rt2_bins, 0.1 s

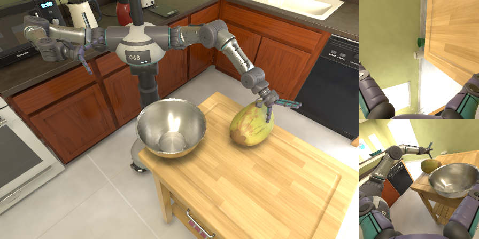R 308 -89 1239, 11 99 -7, 95 -13 -29, 83, tips 0 -73 78, 8 72 81, -8 72 81. L 485 533 1100, 73 55 -41, -33 -25 -91, 83, tips 0 74 77, 8 -73 80, -8 -73 80. Camera 937 179 1621, -65 0 -76, 2 100 -1

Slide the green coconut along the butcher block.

0 128 128 128 128 128 128 0 128 128 128 128 128 128 128 128 128 125 124 127 124 133 128 0 128 127 130 128 128 128 128 128 128
